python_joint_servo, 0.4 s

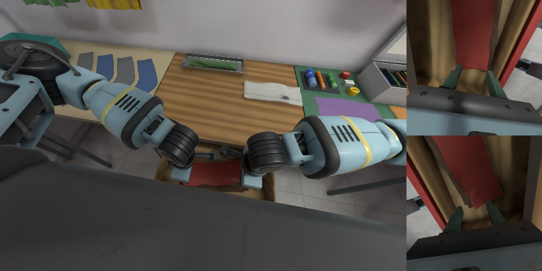R joints 112 31 -106 130 70 -80 14, 337 -102 759, 2 -1 -100, 100 -3 2, 52. L joints 118 26 -113 131 71 -75 17, 321 88 759, 1 1 -100, -100 2 -1, 55. Torso joints 356. Base. Head 10 60. Camera 197 12 1240, 49 9 -87, 17 -98 0
right.servo_j([1.961, 0.543, -1.858, 2.274, 1.222, -1.395, 0.245])
right.gripper.move(0.052)
left.servo_j([2.057, 0.458, -1.964, 2.292, 1.246, -1.303, 0.303])
left.gripper.move(0.055)
torso.move(0.356)
base.move(0.000, 0.000, 0.000)
head.move(0.174, 1.047)

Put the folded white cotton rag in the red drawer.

right.servo_j([1.997, 0.548, -1.831, 2.282, 1.241, -1.419, 0.239])
left.servo_j([2.096, 0.470, -1.932, 2.288, 1.272, -1.320, 0.282])
